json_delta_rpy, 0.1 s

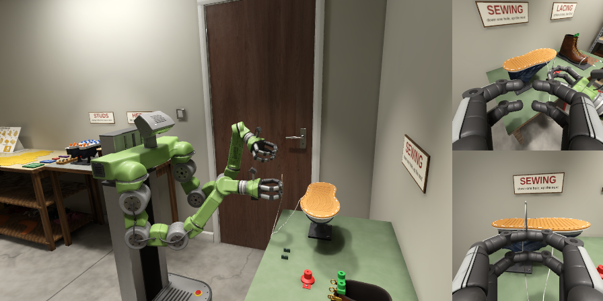R 665 17 1002, 99 13 0, 13 -99 0, 0, tips 18 -7 130, 18 5 131, -18 6 130, -18 -6 130. L 579 171 1092, 79 -47 -40, -52 -85 -3, 12, tips 19 14 131, 18 -14 130, -18 -14 131, -18 14 130. Base. Camera 890 -1037 1444, -40 89 -24, 92 40 -5

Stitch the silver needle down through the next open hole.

{"left": {"position": {"x": 9.9, "y": -21.9, "z": -3.8}, "rotation": {"roll": -3.1, "pitch": -3.7, "yaw": -3.9}, "grip": 0.09}}
